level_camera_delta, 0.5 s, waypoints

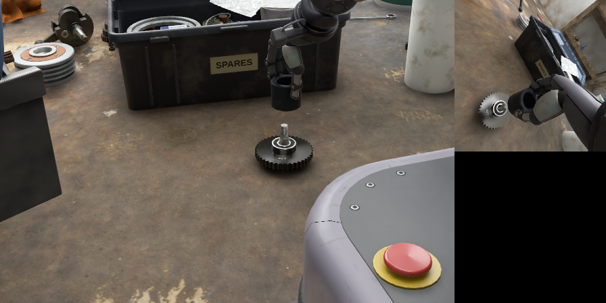R 74 428 912, 0 100 0, -45 0 89, 39, tips 13 14 104, 18 65 105, 4 66 105, -10 59 103. Camera 561, -2 51 86, 100 4 0

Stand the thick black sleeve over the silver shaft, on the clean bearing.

R496515495500500500485t504534488i499478494m501487496r500499500
